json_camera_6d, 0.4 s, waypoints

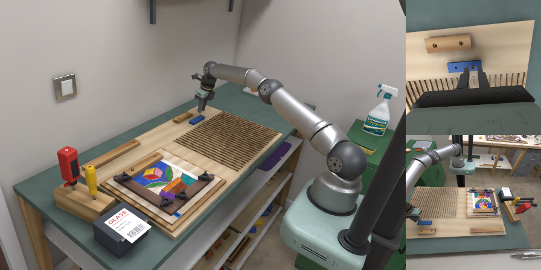R -7 -132 1560, -21 79 58, 58 -38 72, 19. Base. Camera 762, 8 -86 -51
{"arm": {"position": [-0.007, -0.132, 1.560], "rotation": [-0.787, -0.490, 0.374, 0.578, -0.377, 0.723], "gripper": 0.019}, "base": [0.000, 0.000, 0.000]}

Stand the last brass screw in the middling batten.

{"arm": {"position": [-0.012, -0.111, 1.573], "rotation": [-0.787, -0.490, 0.374, 0.579, -0.377, 0.723], "gripper": 0.019}, "base": [0.000, 0.000, 0.000]}
